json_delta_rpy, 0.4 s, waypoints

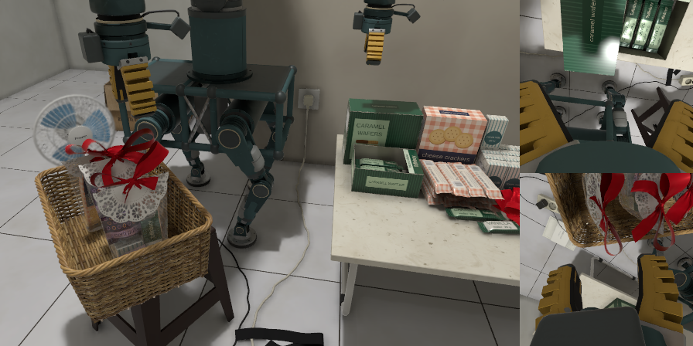R 67 -597 341, 1 0 -100, -70 71 -1, 58. L 457 -86 302, 0 0 -100, 0 -100 0, 87. Camera 364 -1123 555, -16 85 -51, 98 19 1

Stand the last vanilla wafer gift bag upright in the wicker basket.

{"right": {"position": {"x": 11.7, "y": 59.1, "z": 27.9}, "rotation": {"roll": 0.4, "pitch": 0.2, "yaw": -0.1}, "grip": 1.00}, "left": {"position": {"x": 0.1, "y": -0.1, "z": -0.1}}}
